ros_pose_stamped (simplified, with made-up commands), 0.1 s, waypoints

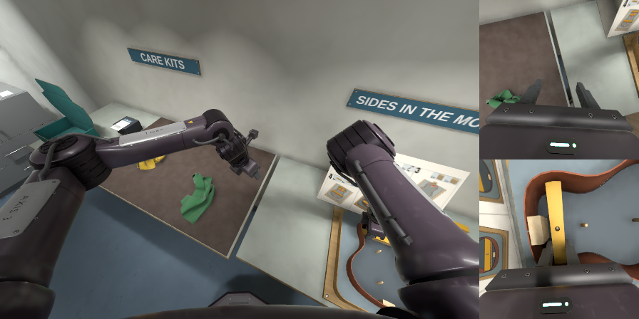R 367 -522 867, -11 -21 -97, -88 48 0, 23. L 547 -55 1053, 30 -32 -90, -73 -68 0, 70. Base. Camera 137 -4 1563, 68 -2 -73, -3 -100 0
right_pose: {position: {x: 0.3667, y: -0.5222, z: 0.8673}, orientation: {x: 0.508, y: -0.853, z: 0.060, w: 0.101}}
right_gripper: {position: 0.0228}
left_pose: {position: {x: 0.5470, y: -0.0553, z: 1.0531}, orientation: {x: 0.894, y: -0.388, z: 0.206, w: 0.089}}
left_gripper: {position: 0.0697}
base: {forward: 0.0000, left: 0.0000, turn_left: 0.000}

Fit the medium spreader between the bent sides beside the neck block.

right_pose: {position: {x: 0.3649, y: -0.5230, z: 0.8653}, orientation: {x: 0.509, y: -0.852, z: 0.064, w: 0.106}}
right_gripper: {position: 0.0004}
left_pose: {position: {x: 0.5472, y: -0.0554, z: 1.0529}, orientation: {x: 0.894, y: -0.388, z: 0.206, w: 0.088}}
base: {forward: 0.0000, left: 0.0000, turn_left: 0.001}
